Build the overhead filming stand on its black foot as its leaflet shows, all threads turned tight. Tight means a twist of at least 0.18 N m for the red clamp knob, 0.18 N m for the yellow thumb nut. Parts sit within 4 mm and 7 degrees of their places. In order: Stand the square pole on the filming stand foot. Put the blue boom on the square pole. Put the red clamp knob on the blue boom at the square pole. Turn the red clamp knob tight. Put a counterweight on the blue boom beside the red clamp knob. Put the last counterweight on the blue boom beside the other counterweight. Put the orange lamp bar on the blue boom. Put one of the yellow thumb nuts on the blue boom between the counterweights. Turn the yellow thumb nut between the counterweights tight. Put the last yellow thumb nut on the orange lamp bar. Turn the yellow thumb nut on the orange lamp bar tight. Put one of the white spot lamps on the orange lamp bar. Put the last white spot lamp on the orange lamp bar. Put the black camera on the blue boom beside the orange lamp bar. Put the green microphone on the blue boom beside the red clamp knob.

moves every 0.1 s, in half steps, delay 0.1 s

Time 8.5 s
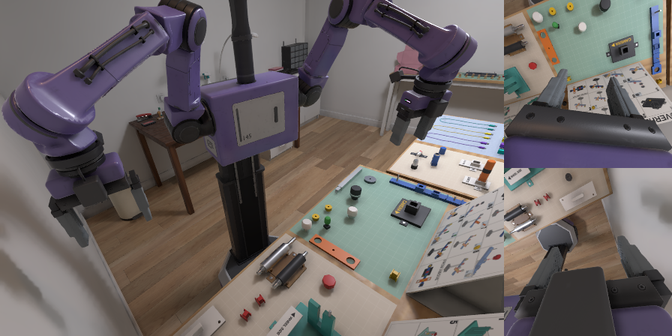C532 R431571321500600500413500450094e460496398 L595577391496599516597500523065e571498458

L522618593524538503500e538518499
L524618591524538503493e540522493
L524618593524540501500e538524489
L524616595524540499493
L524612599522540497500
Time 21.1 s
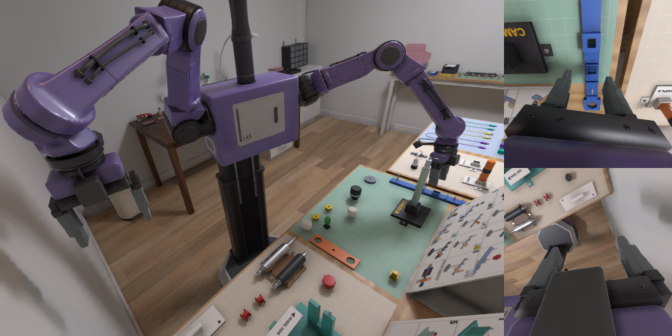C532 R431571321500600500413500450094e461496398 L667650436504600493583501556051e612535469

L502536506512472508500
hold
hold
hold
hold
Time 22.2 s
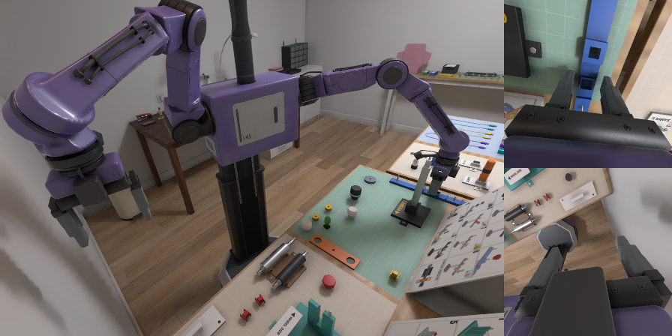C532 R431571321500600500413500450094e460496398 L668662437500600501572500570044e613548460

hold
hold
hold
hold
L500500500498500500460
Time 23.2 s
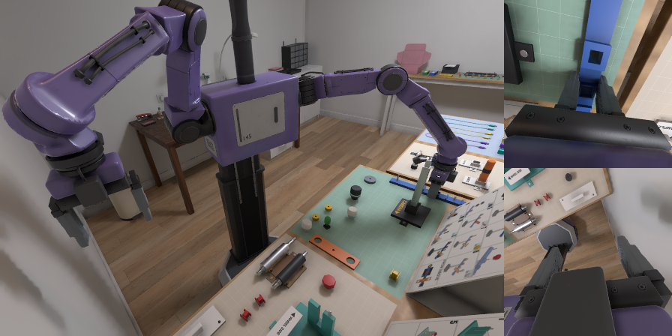C532 R431571321500600500413500450094e460496398 L668667437500600500572500569029e614552459

L500420498
L498434500
hold
hold
hold
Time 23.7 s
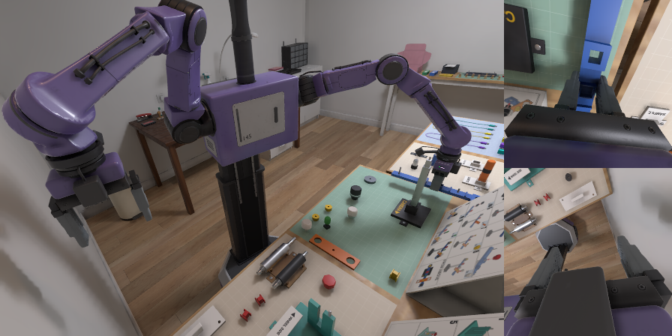C532 R431571321500600500413500450094e460496398 L668656437500600500572500569029e612544461

hold
hold
L492470500500508500500
L484442500500520500500
L484408508500538500500
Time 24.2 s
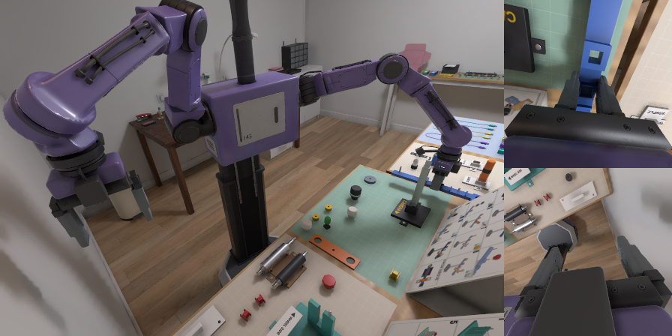C532 R432571321500600500413500450094e460496398 L668656437500600500573500569029e612543461

L486384518500554500500
L486368514500566500500
L482364500500572500500
L475372467500574500500
L468386437500576500500
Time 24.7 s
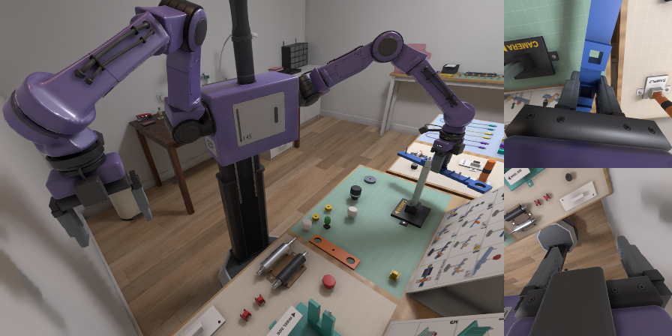C532 R432571322500600500413500450094e460496398 L665634438500600500592500539029e607526469

L460402409502576500500
L455416391502576500500
L451428383500576500500
L445438379500574500500
L437448380498574500500
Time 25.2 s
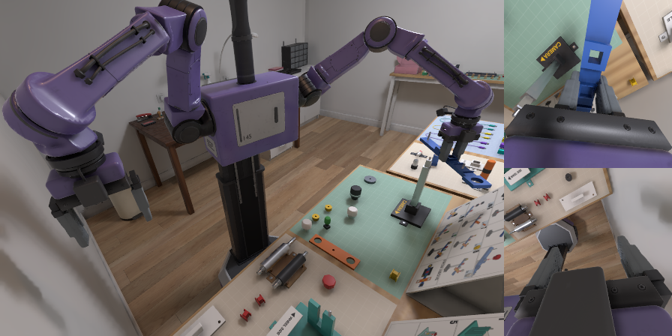C532 R432571321500600500413500450094e460496398 L658615421500600501599500487029e602518468

L427456388498574500500
L410464414498572500500
L399470443500568500500
L407468468500552500500
L426468482500534500500
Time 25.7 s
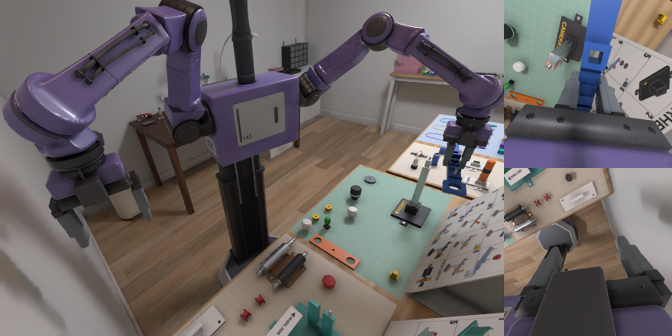C532 R432571321500600500413500450094e461496398 L643607401501600500580499441029e598515463

L456474489500518500500
hold
hold
L498496500
hold
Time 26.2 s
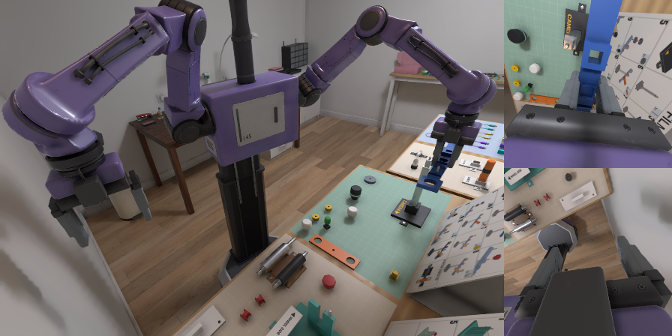C532 R431571321500600500413500450094e460496398 L633603399501600500570499429029e595511464

hold
hold
hold
L486500512
L473502523
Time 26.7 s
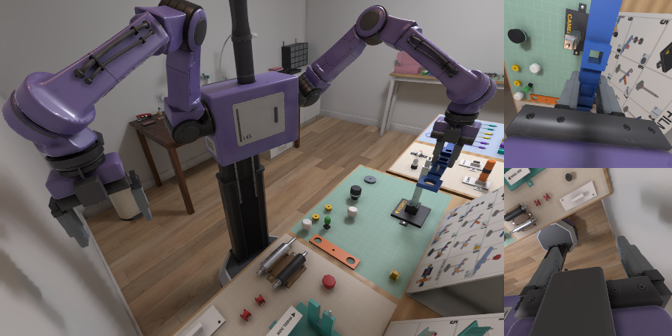C532 R431571321500600500413500450094e460496398 L633602399501600500570499429029e594511464

L461504537500502502500
L457506539
L467512531
L480518517
L492522508500500500500
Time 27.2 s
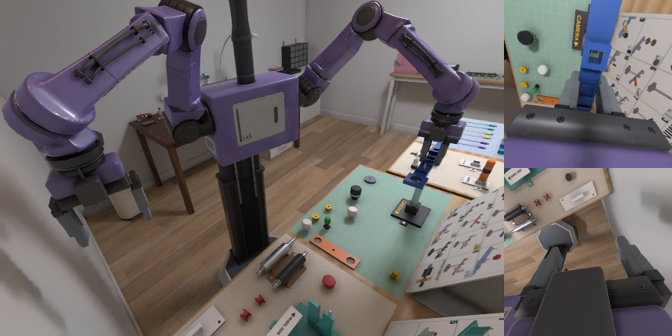C532 R431571322500600500413500450094e460496398 L627604405500600500570500428029e592508469

L498522502
L498524502
L498528500
L498532500
L500534500e516516492
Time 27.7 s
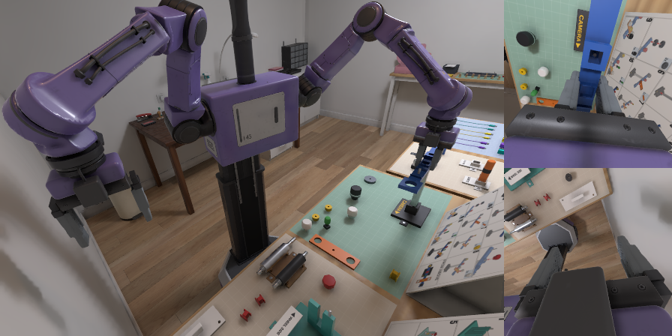C532 R432571321500600500413500450094e460496398 L626609405500600500570500428029e593508468

L500524500e512512496
L500512500
hold
hold
hold
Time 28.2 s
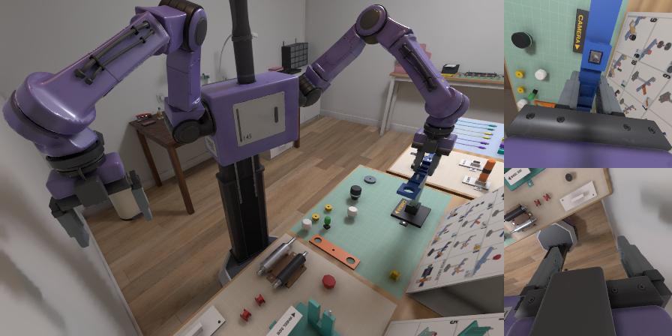C532 R432571321500600500413500450094e460496398 L626614405500600500570500428029e595510467

hold
L500502500500500500514
hold
hold
hold
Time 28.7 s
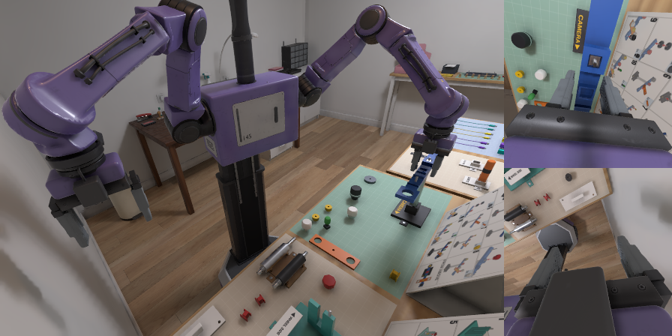C532 R431571321500600500413500450094e460496398 L626614405500600500570500428043e595510467

L500496500
L500472500
L496444498500498500500
L476426481500490500500
L451426463500480500504
L425446442500464500500
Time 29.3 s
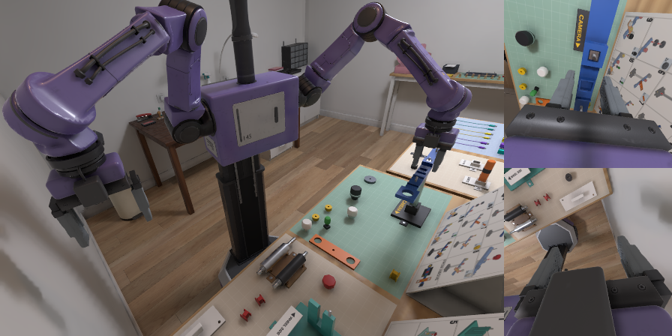C532 R432571321500600500413500450094e460496398 L625607405500600500571500429043e593508469

L406468426500452500503
L396490417500444502500
L390504413500442502500
L390512415500440502500
L390518415500440500504
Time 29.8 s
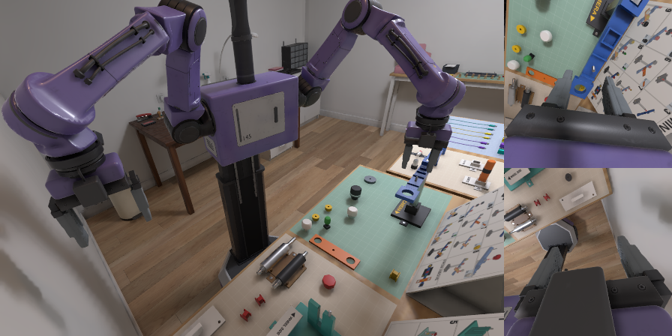C532 R431571321500600500413500450094e461496398 L608601391500600500589500454050e580502458

L390526417500438500500
L390536419500440500503
L394552425498440500500
L398566431498440502500
L403578440498440502500
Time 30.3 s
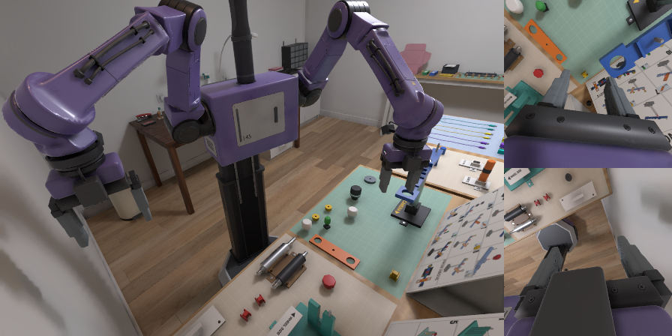C532 R431571321500600500413500450094e461496398 L586606374501600500600499495057e565505441

L405582442498438502500e456552433
L405586444498440500500e474558437
L405586444500440500503e485564442
L403586442500440500500e489570444
L405586442498438500500e489578444
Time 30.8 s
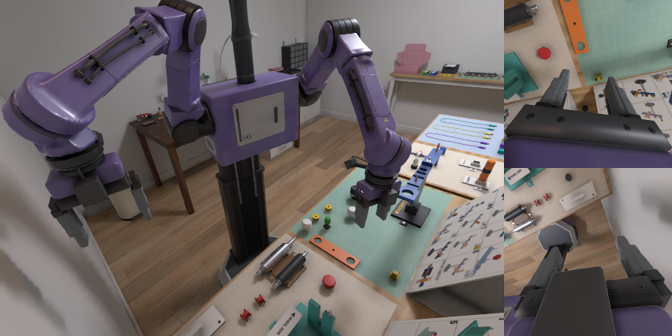C532 R431571321500600500413500450094e461496398 L566622363501600500593499536060e556515427

L405588444498438500500e487584446
L409588444498438500500e487592450
L415592448498440502500e487600452
L423592452498446502500e489604458
L445588465498460500500e497596468
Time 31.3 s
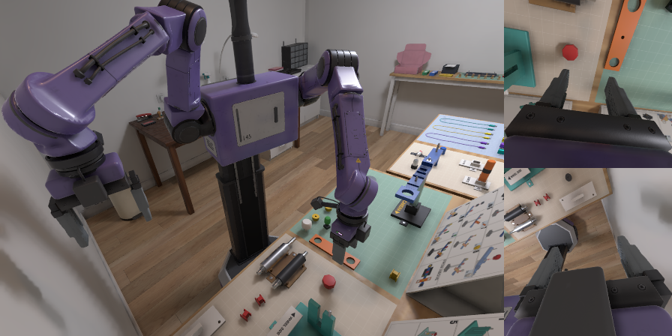C532 R431571321500600500413500450094e461496398 L548640351500600501570499571060e553533416

L465576477e506580480
L484552490e506552488
hold
L500510498
hold
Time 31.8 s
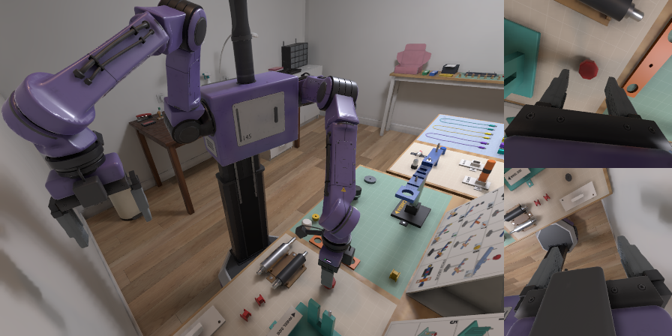C532 R431571321500600500413500450094e460496398 L540654347500600501557499582060e553547412

hold
L502500500
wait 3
L504500500
hold
hold
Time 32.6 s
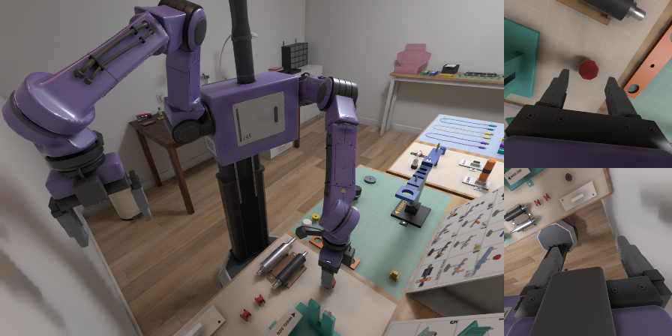C532 R431571321500600500413500450094e460496398 L540654347500600500557500582060e553548412

hold
hold
L496508504500504500495
L492520506500508500491e504514498
L492540506500508500500e512534496
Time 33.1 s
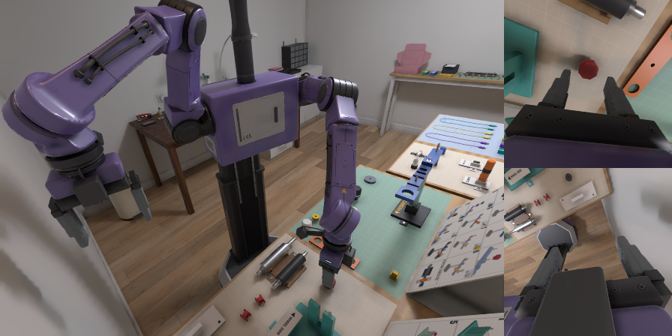C532 R431571321500600500413500450094e460496398 L540655347500600500557500582051e553548412

L494552504e514546496
L498552502e516550496
L500542500
L500526500
hold
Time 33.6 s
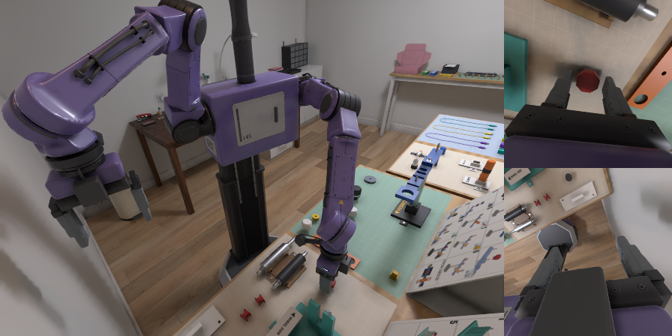C532 R431571321500600500413500450094e460496398 L539664347500600500560500580051e556556411

hold
hold
L500500500500500500460
L500500500500500500460
L500500500500500500460
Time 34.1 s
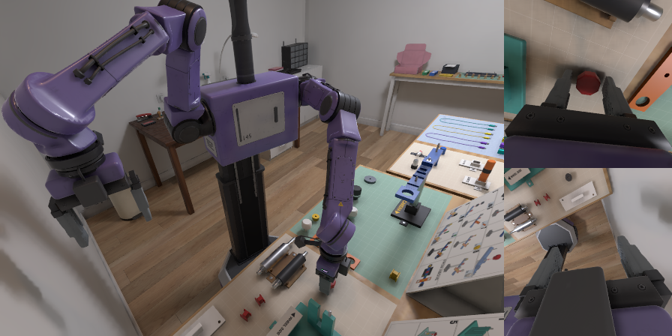C532 R431571321500600500413500450094e460496398 L539665347500600500560500580038e556557411

L500500502500500500490
L500492502500500500490
L500460502500500500490e522472507
L500426500e540454513
L502428500
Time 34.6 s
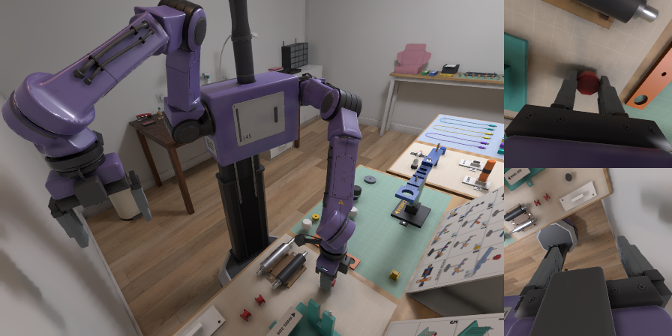C532 R431571321500600500413500450094e460496398 L539662347500600500560500580036e556556411

hold
L500480500
hold
hold
hold
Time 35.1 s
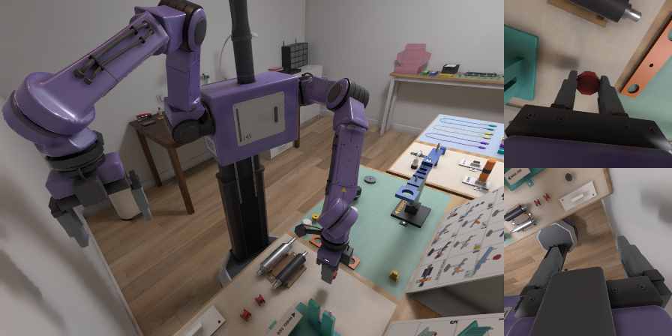C532 R431571321500600500413500450094e460496398 L539654347500600500560500580036e561551412

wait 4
L498500500
hold
L498500500
hold
hold
L518488514500494500500
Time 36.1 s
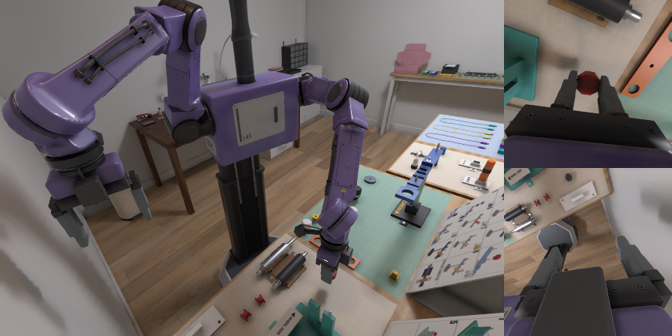C532 R431571321500600500413500450094e460496398 L539654347500600500560500580036e560551412

L539474531500486500500
L561452554500466500500
L572438570500446502500
L578426582500432502500e545390555
L578420588502424502500e540390565
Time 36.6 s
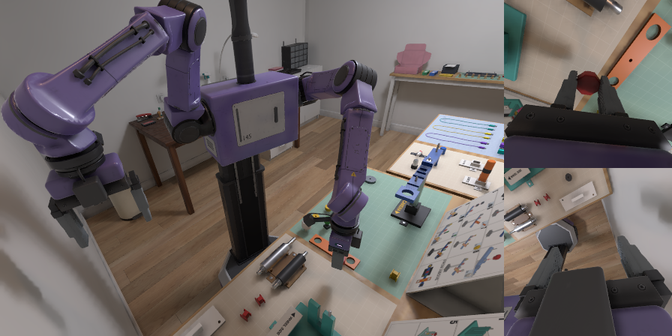C532 R431571321500600500413500450094e460496398 L548647355500600499543501590036e566540416

L576418590502422500500e532392571
L572416590502420500500
L572414590502420500500
L572412590502420500500
L576414590502420502500
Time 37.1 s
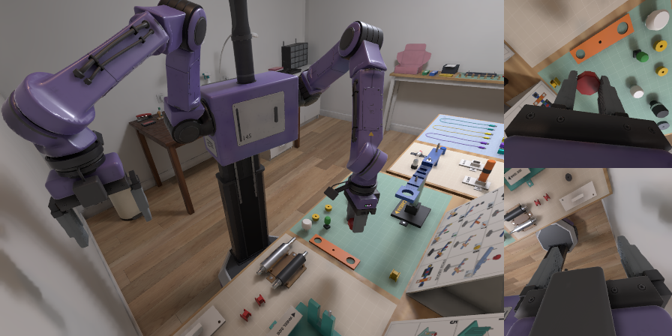C532 R431571321500600500413500450094e460496397 L563630373500600499491501600036e572518430

L578414588502420502500e508426596
L584418584502420502500e506436596
L590420580502420500500e504444594
L598426574502420500500
L604430571502420500500
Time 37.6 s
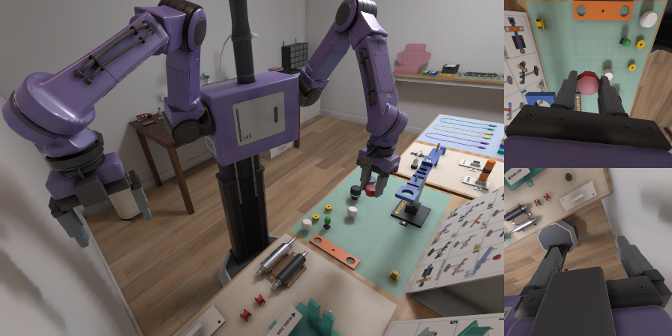C532 R431571321500600500413500450094e460496398 L580614389499600499440500580036e573503449

L610436567502420500500
L616442563500420500500e501480556
L621448557500420500500e505488544
L625452555500420500500e497492524
L629458553502422500500e484496496
